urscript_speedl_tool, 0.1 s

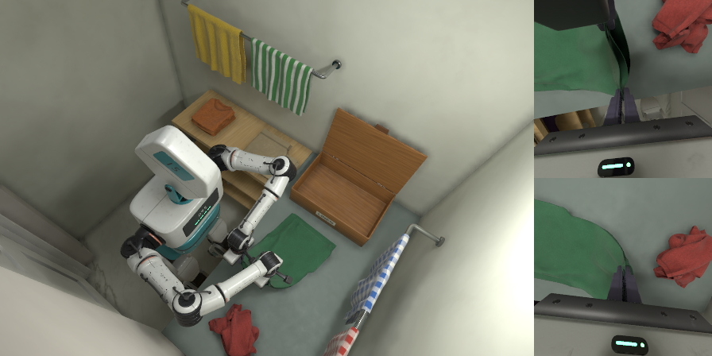R 59 1353 313, 0 100 0, -64 0 -76, 4. L -54 1353 397, -1 100 0, -65 0 -76, 7. Base. Camera 2303, 4 86 51, 100 -5 0

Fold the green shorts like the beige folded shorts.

speedl(in_tool([0.003, -0.094, -0.139, 0.01, -0.01, 0.07]), a=5) # right
rq_move(253) # right
speedl(in_tool([-0.004, -0.090, -0.140, -0.04, 0.03, 0.11]), a=5) # left
rq_move(244) # left
set_base([0.000, 0.000, 0.00])
